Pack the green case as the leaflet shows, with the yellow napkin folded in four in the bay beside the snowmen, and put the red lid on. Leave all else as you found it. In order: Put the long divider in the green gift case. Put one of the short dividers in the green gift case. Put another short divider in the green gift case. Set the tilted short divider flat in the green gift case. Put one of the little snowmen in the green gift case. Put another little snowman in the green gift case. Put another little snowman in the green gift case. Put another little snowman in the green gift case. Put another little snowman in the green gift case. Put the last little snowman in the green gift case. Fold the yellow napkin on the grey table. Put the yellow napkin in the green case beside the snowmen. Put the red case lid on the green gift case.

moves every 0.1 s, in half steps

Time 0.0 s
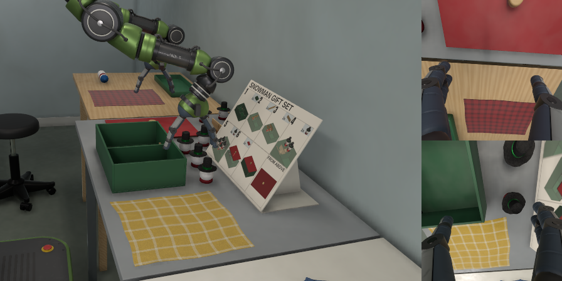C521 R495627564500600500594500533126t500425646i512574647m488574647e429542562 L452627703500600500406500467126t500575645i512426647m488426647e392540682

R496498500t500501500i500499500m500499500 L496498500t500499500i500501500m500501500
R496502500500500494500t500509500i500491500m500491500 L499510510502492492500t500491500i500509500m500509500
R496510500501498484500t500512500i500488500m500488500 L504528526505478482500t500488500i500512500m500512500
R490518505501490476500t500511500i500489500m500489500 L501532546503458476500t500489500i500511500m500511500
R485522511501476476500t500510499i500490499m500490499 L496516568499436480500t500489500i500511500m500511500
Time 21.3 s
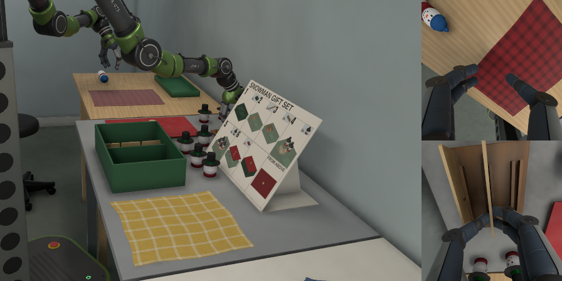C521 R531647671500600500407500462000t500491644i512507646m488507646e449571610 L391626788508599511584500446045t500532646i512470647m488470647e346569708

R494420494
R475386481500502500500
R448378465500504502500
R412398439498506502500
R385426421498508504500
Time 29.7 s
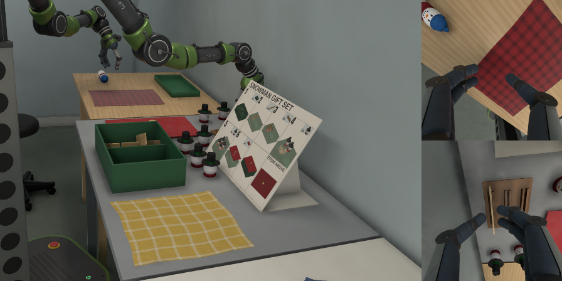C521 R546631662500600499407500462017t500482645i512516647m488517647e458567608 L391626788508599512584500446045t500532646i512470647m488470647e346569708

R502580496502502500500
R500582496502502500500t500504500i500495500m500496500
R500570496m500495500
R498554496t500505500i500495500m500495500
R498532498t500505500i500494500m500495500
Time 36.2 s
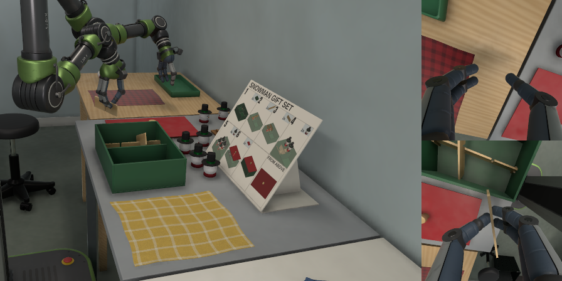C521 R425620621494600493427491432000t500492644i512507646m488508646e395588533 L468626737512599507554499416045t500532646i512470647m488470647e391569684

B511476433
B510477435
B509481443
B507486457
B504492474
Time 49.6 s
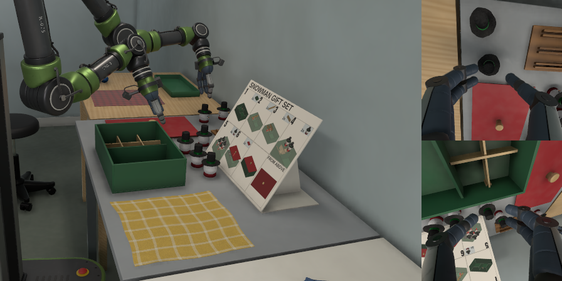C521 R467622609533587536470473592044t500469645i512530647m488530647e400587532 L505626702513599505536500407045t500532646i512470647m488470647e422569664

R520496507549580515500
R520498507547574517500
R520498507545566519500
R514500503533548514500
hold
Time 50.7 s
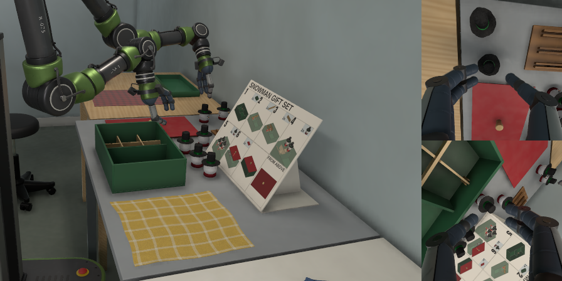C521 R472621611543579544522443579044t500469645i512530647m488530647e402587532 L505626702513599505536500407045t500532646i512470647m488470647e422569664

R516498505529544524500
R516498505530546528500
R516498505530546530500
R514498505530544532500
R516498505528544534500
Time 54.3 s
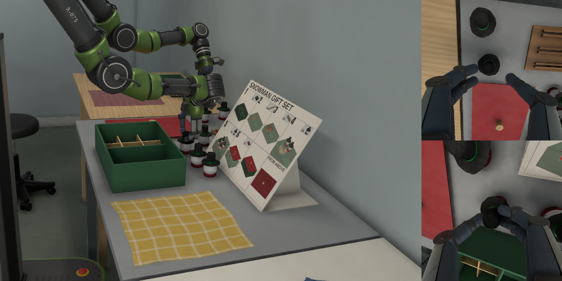C521 R490641619485597521556526422021t500480645i512518646m488519646e436574548 L505626702513599505536500407045t500532646i512470647m488470647e422569664

Ri500495499m500495499
Rt500507498
Rm500494499
R498494498
R498466498
R496430498
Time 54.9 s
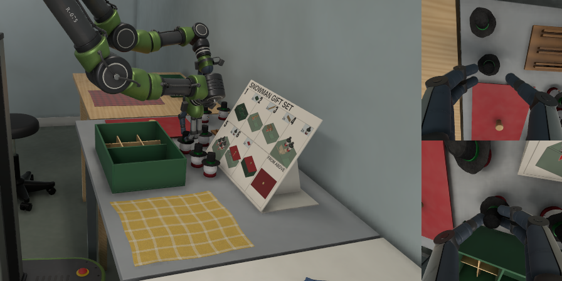C521 R490640619485597521556525421020t500482645i512518646m488519647e436574548 L505626702513599505536500407045t500532646i512470647m488470647e422569664

R490394499502506500500
R476376497502514500500
R452388497500530500500
R426410496500546500500
R400442496500562500500
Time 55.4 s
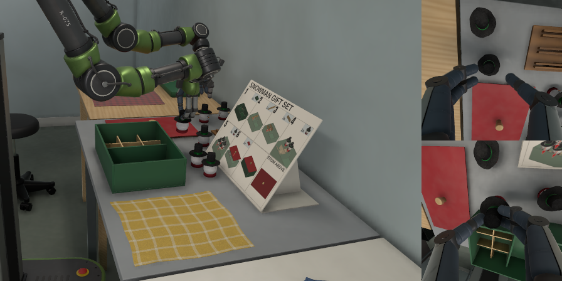C521 R484620619488597522546525415020t500482644i512518646m488519647e427579543 L505626702513599505536500407045t500532646i512470647m488470647e422569664

R382464497500574500500
R374480495502580500500
R376488495502580500500
R394492496504568500500
R420494497504552500500
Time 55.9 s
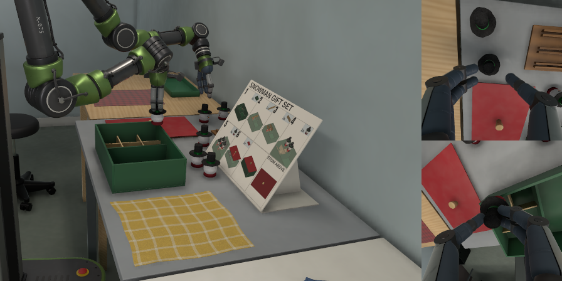C521 R462616619501597525499525403020t500482644i512518646m488519647e402587528 L505626702513599505536500407045t500532646i512470647m488470647e422569664

R452496499504532500500i500494498m500493497
R476498499
hold
hold
hold
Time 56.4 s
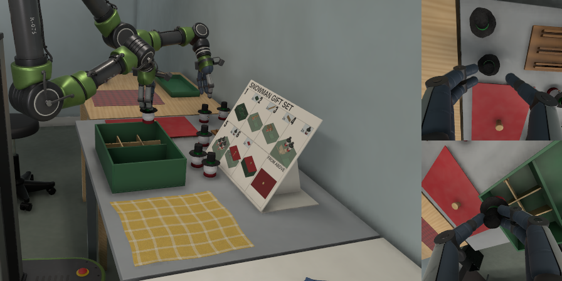C521 R456616619505596526485526405020t500482644i512518646m488519646e396588524 L506626702513599505536500407045t500532646i512470647m488470647e422569664

hold
R496526494498502502500
R496552492
R496580492
R496592496
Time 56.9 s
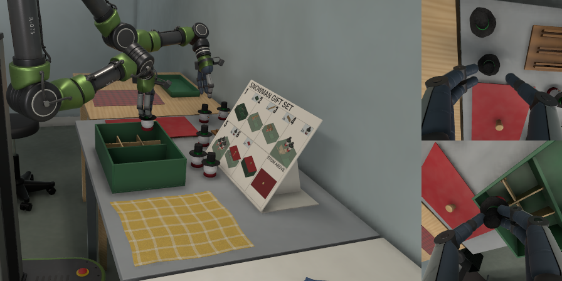C521 R456624618504597525484525405019t500482644i512518646m488519646e395588522 L505626702513599505536500407045t500532646i512470647m488470647e422569664

R498594496
R498588498
R498570496
R498552496t500505499i500496499m500495499
R498532498t500502500i500499500m500498500
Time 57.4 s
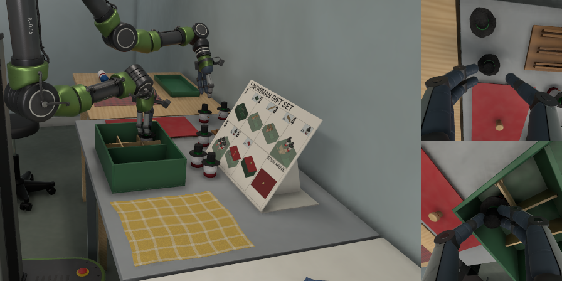C521 R455639618504597525484525405020t500481645i512518646m488519646e394588521 L505626702513599505536500407045t500532646i512470647m488470647e422569664

R498518498t500499500i500501500m500501500
Rt500498500i500502500m500502500
Rt500497500i500504500m500504500
Ri500503500m500503500
Rm500501500
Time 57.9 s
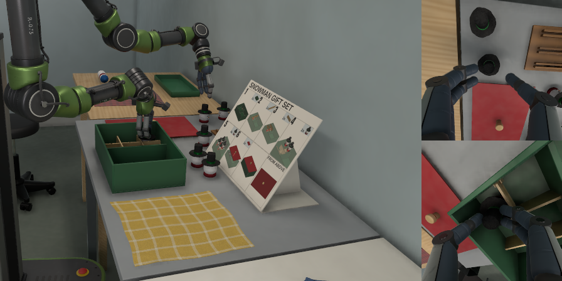C521 R455641618504597525484525405027t500478645i512522646m488522646e394588521 L505626702513599505536500407045t500532646i512470647m488470647e422569664

Rt500499500i500501500m500501500
Rt500498500i500501500
Ri500501500
Ri500501500
Ri500501500
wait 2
R504456496
R514420491498500500500t500495500i500505500m500505500
R552408471492500500500t500492500i500507500m500508500
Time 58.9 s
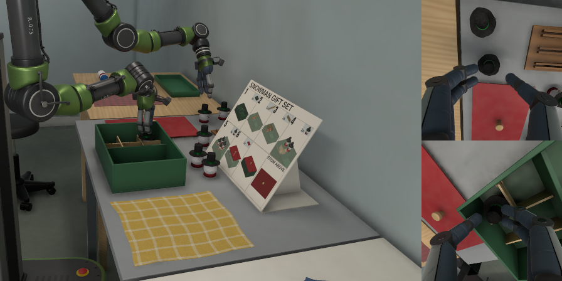C521 R457634618504597525484525404034t500474645i512525646m488525646e395588521 L505626702513599505536500407045t500532646i512470647m488470647e422569664

R595426448484500503500t500493500
R632454428478500503500i500504500
R651476417474500506500
R657488413472500504500
R655492415472500504500
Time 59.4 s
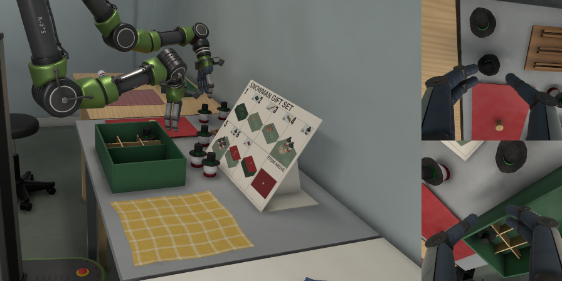C521 R483626604501599510484510402045t500468645i512530647m488531646e407587530 L506626702513599505536500407045t500532646i512470647m488470647e422569664

R636492424476500503500
R611494437480500503500
R570494458
hold
R511498489
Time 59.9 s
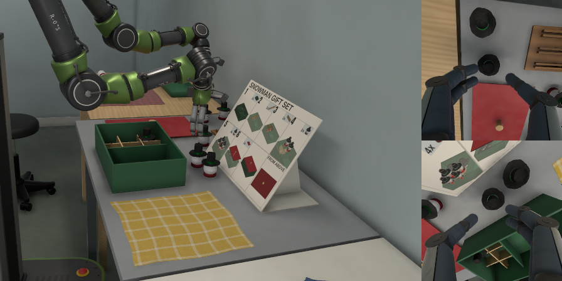C521 R500626594499600500484500401045t500468645i512530647m488531646e422583536 L506626702513599505536500407045t500532646i512470647m488470647e422569664

hold
hold
hold
R502532498500500498500
R506564496t500504500i500496500m500496500
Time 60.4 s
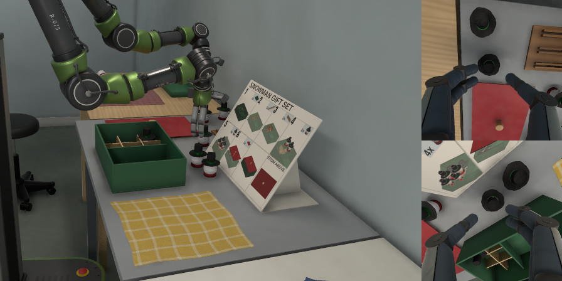C521 R501628594500600500484499401045t500468645i512530647m488531646e422582536 L505626702513599505536500407045t500532646i512470647m488470647e422569664

R504582496t500512500i500488500m500488500
R502576496
R500552496502500498500t500512500i500488500m500488500
Rt500501500i500499500m500499500
Rt500504499i500497499m500497499
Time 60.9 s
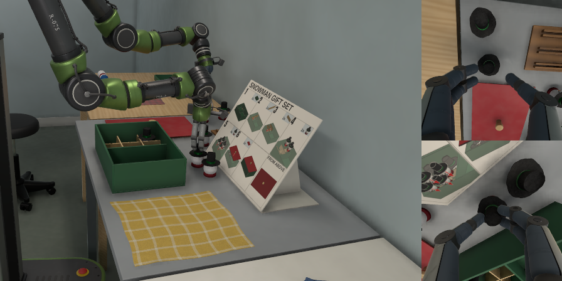C521 R501640593500600500484500401022t500480646i512518647m488520647e421583535 L505626702513599505536500407045t500532646i512470647m488470647e422569664

Rt500506497i500496498m500495498
Rt500508497i500494498m500494498
hold
Rt500506499m500494499
Rt500504499i500496499m500495499
R498492498
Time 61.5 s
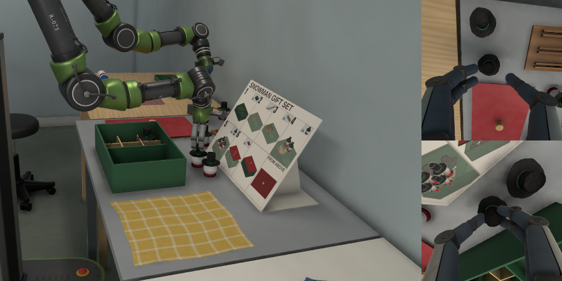C521 R501640593501600500484500401019t500482645i512517646m488518646e421583535 L505626702513599505536500407045t500532646i512470647m488470647e422569664

R498458498i500497499m500496499
R496416500500498500500
R478376505500492500500
R451362513500482500500
R407384523500466500500t500506498i500496499m500495498
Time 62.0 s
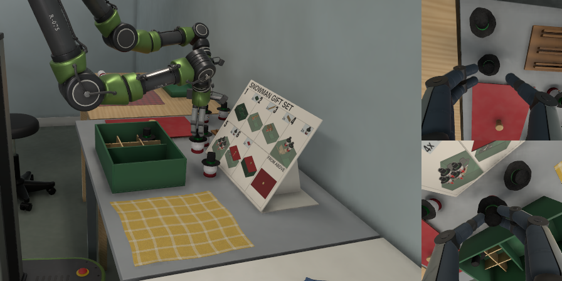C521 R499624594501600500487500401019t500482645i512517646m488519646e421583536 L506626702513599505536500407045t500532646i512470647m488470647e422569664

R368418534498452500500i500495499m500494498
R342456541498440500500t500507498
R334480544498436502500i500494498
R350494539500442502500m500493498
R378500531500454502500
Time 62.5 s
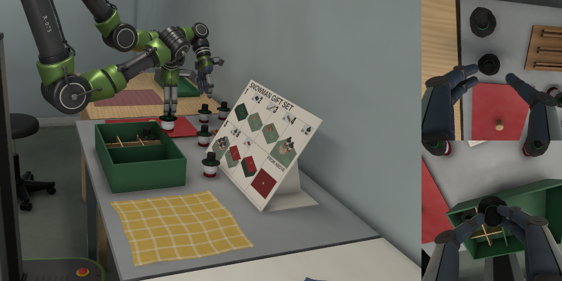C521 R471614602501600499523499403018t500482645i512517646m488518646e411586534 L505626702513599505536500407045t500532646i512470647m488470647e422569664

R421500519500470502500
R456500509
R482500503t500506499i500496499m500495499
Rt500504499i500497499m500496499
hold
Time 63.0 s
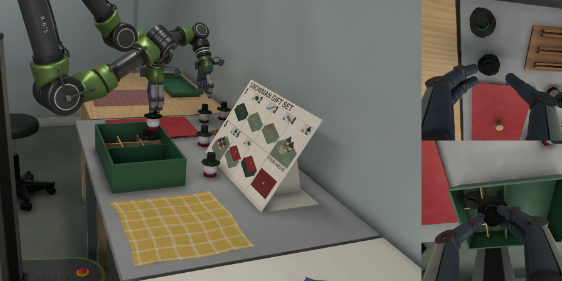C521 R462614605501600500536499407019t500482645i512517646m488518646e407586533 L506626702513599505536500407045t500532646i512470647m488470647e422569664

hold
R498526496
R500552496502500502500
R500580496
R500592498
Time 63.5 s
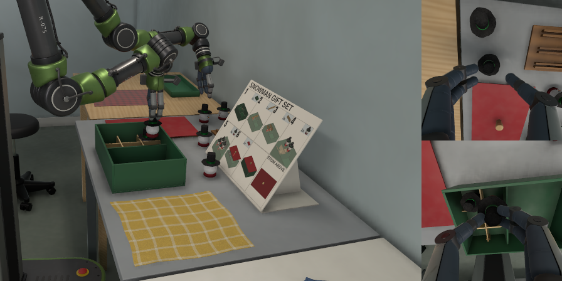C521 R462622605500600500536500407019t500482645i512517646m488518646e406586532 L505626702513599505536500407045t500532646i512470647m488470647e422569664

R498592498
R498586496t500506498i500496499m500495498
R498570496i500495499m500494498
R498552498t500505498i500496499m500495499
R498532498t500502500i500499500m500499500
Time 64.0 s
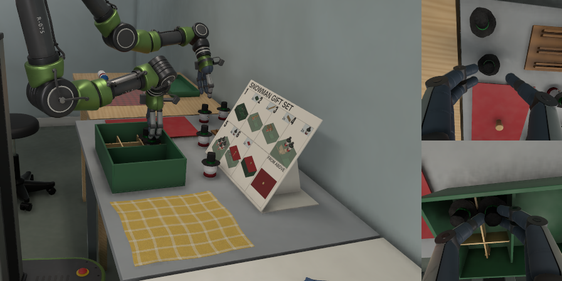C521 R462637605499600500536500407019t500482645i512517646m488518646e404587530 L505626702513599505536500407045t500532646i512470647m488470647e422569664

Rt500499500i500501500m500501500
R498506498t500497500i500502500m500502500
Rt500496500i500504500m500504500
Rt500496500i500504500m500504500
hold
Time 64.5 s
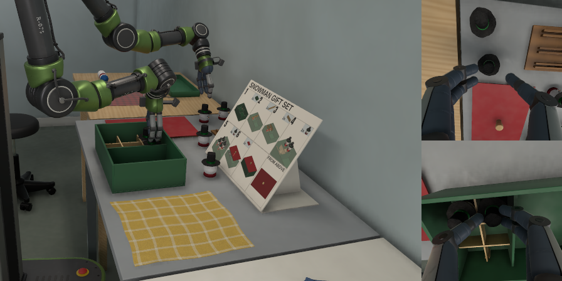C521 R461639605500600500536500407027t500477645i512521647m488522647e404587530 L505626702513599505536500407045t500532646i512470647m488470647e422569664

Rt500498500i500503500
hold
R500492498t500499500
R502462496500500498500
R509430489t500496500i500504500m500504500
R540424464502506492500t500493500i500507500m500507500
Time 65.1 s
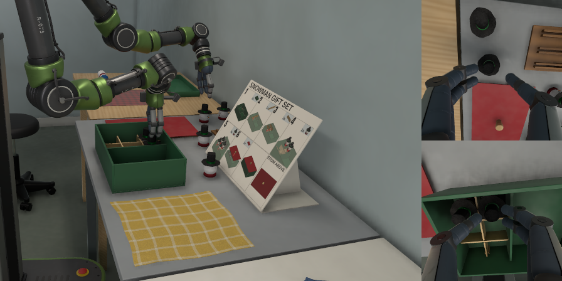C521 R462633604500600500536500407034t500474645i512525647m488525647e404587530 L505626702513599505536500407045t500532646i512470647m488470647e422569664

R576438433505512488500i500507500
R605464408505518484500
R620482395507520482500t500498500
R624492391505522480500
R626496390505522478500
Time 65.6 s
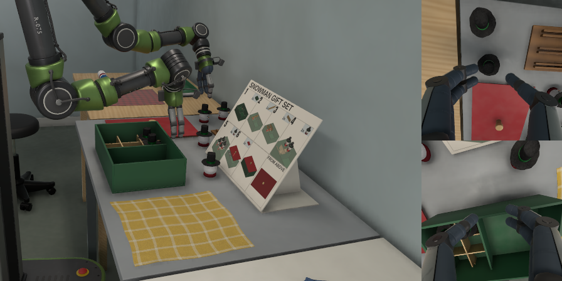C521 R483627587511599504524501403045t500469645i512530647m488530647e406587528 L506626702513599505536500407045t500532646i512470647m488470647e422569664

R626498392503522478500
R622498397503522478500
R607498408503518482500
R584498425501514484500
R553498451
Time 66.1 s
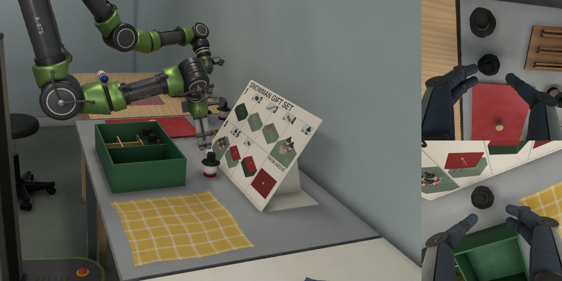C521 R505626569524597504512501401045t500468645i512531647m488530647e411586526 L506626702513599505536500407045t500532646i512470647m488470647e422569664

R527498474500506494500
hold
hold
hold
R505500522
R513500545
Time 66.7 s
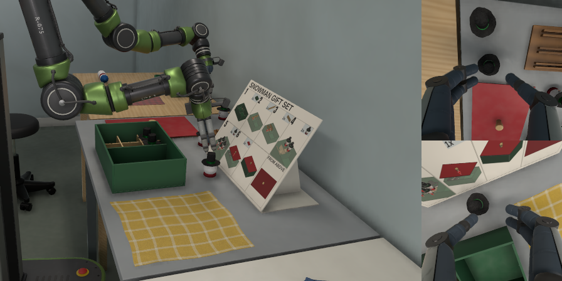C521 R508626567526597503510500401045t500468645i512531647m488530647e412586526 L505626702513599505536500407045t500532646i512470647m488470647e422569664

R515498559
R515498557
R508498540
R505498522500500498500
hold
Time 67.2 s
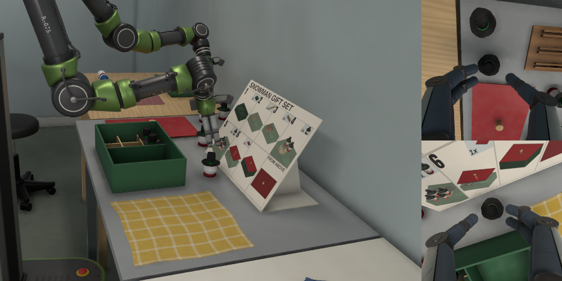C521 R511627577526597503510500401045t500468645i512531647m488530647e417585529 L506626702513599505536500407045t500532646i512470647m488470647e422569664

R498498500
R498498498500500500500
hold
R498504498
R496532500
R496564500t500504500i500496500m500496500
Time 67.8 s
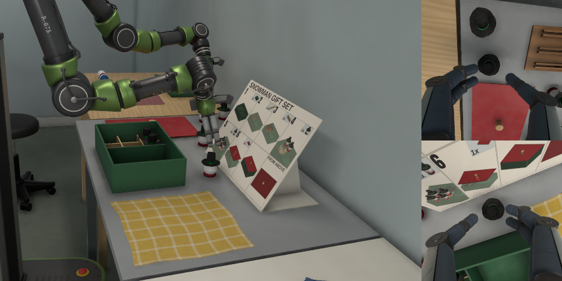C521 R511627577526597502510500401045t500468645i512531647m488530647e417585529 L505626702513599505536500407045t500532646i512470647m488470647e422569664

R494580500t500512500i500488500m500488500
R496574498t500512500i500488500m500488500
R496550498500500500500t500512500i500488500m500488500
Rt500502499i500498499m500498499
R498510498t500505498i500496498m500496498
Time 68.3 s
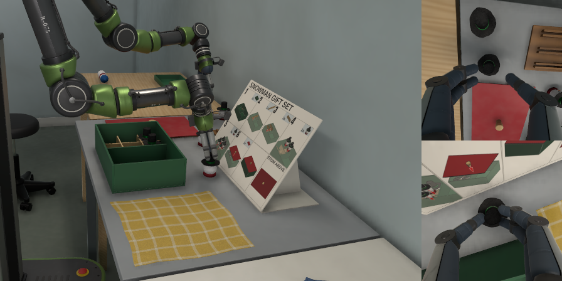C521 R510640578526597502510500401020t500481646i512519647m488518647e416585529 L505626702513599505536500407045t500532646i512470647m488470647e422569664

Rt500508497i500494498m500495498
Rm500494498
Rm500495499
Ri500494498
hold
R498494498
R498462498
R494424500500498500500
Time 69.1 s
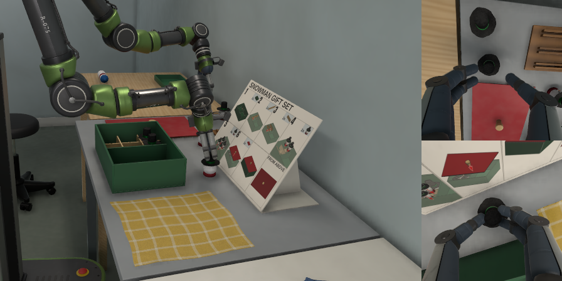C521 R510639578526597502510500401018t500482645i512518646m488517646e416585529 L505626702513599505536500407045t500532646i512470647m488470647e422569664

R477388511500490500500
R451372523500478500500
R414386539500464500500
R387412553500452500500
R363444564500442502500
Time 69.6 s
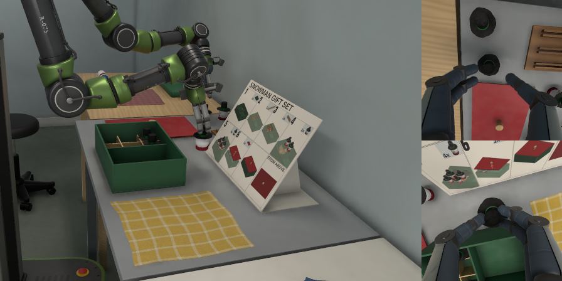C521 R500618583525596506525500403018t500482645i512518646m488517646e413586529 L505626702513599505536500407045t500532646i512470647m488470647e422569664

R354470569500438502500
R348486573500434502500
R348494573500434502500
R346498573502434502500
R346500573502434502500
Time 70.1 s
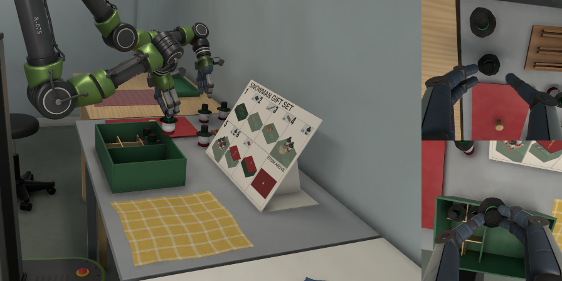C521 R471614598521597516563499423018t500482645i512518646m488517646e404587528 L505626702513599505536500407045t500532646i512470647m488470647e422569664

R348502573502434502500
R352500571500436502500
R371500562500444502500
R397500548500456502500
R432500530502470502500
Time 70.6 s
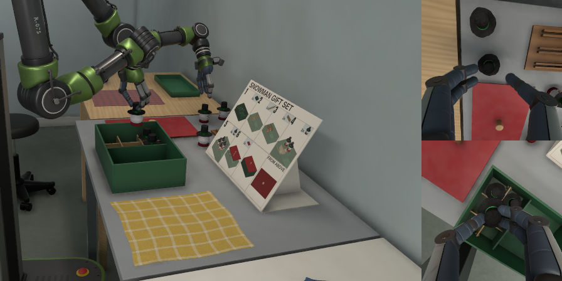C521 R445614611513597522588499453018t500482645i512518646m488517646e400587528 L505626702513599505536500407045t500532646i512470647m488470647e422569664

hold
hold
R494500500
hold
hold
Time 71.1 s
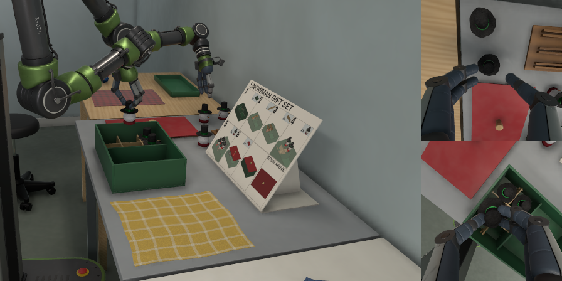C521 R440615613510597524591500460018t500482645i512518646m488517646e400587528 L505626702513599505536500407045t500532646i512470647m488470647e422569664

R500526498
R500552496
R500580496500502498500
R500592496
R500594498
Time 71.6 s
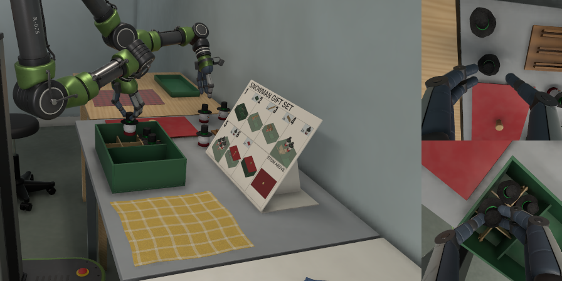C521 R440627613511597523591500459018t500482645i512518646m488517646e398588526 L505626702513599505536500407045t500532646i512470647m488470647e422569664

R498588496
R498570498
R498552498t500505499i500495499m500496499
R500532498t500502500i500498500m500499500
Rt500499500i500501500m500501500
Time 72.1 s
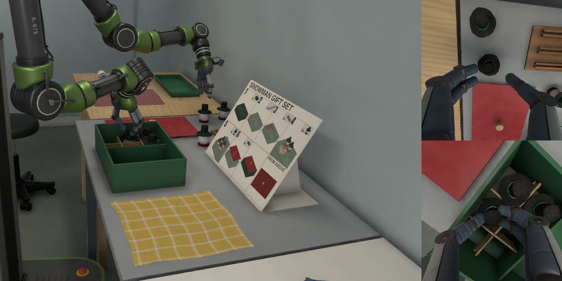C521 R440639613511597523591500459019t500482645i512519646m488518646e397588525 L505626702513599505536500407045t500532646i512470647m488470647e422569664

R500508498t500498500i500502500m500502500
Rt500497500i500504500m500504500
R498502498t500497500
hold
Rt500498500m500502500
Rt500498500m500502500
R500492498t500498500 L500498498500496500500
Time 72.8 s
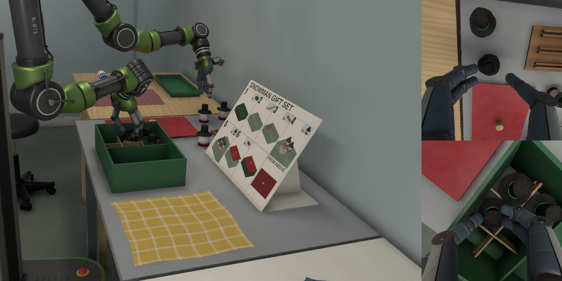C521 R440640613511597524591500459028t500477645i512523647m488522646e397588525 L505626702513599505536500407045t500532646i512470647m488470647e422569664

R502458494500502500500i500501500 L510498505498480500500
R509424487498510500500t500495500i500504500m500504500 L521498515494458502500
R532416466496534502500t500492500i500508500m500507500 L533498524490436503500
R559428440492560504500t500493500i500507500m500507500 L542498532488422501500
R579452419490580509500 L546498533488414499500
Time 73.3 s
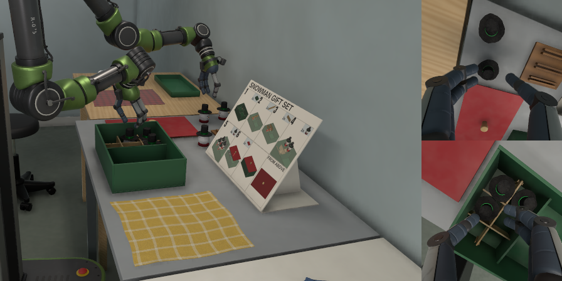C521 R445628609513597520585500447041t500470645i512529647m488528646e396588524 L510626705510599504560497420045t500532646i512470647m488470647e424567665

R589470409491590511500 L548498535488412499500
R593480404491594511500 L548498535488410497500
R593484404493596510500 L548498535488410495500
R593486404493596512500 L546500533490410493500
R595486404495596512500 L544498533489412491500
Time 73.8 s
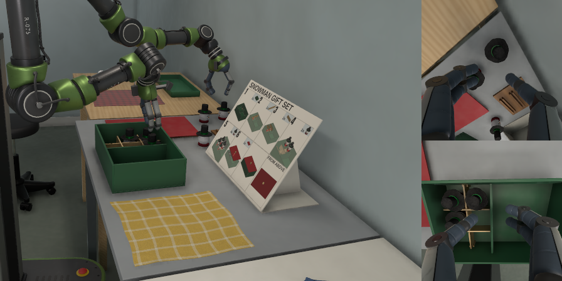C521 R463624591513599506537500407045t500468645i512531647m488530646e394588521 L519626713510600501595491470045t500532646i512470647m488470647e427564667

R595486404497594512500 L540498528491424490500
R597486404499594512500 L531498522494438492500
R595488404501594512500 L521498513498460494500
R593488406503592512500
R581488417503580510500
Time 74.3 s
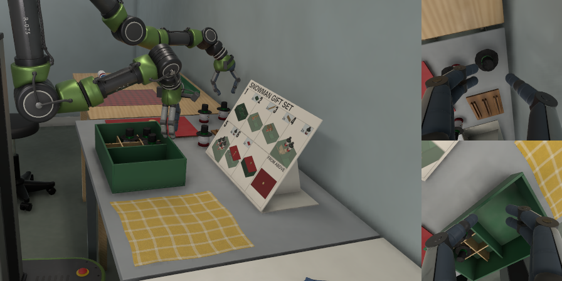C521 R481622573504600499474500403045t500468645i512531647m488530646e397588522 L526626717514599501599486509045t500532646i512470647m488470647e430563666

R564490432502566508500
R539494456502542504500 L498496498
R521496477
R507498490500508500500
hold
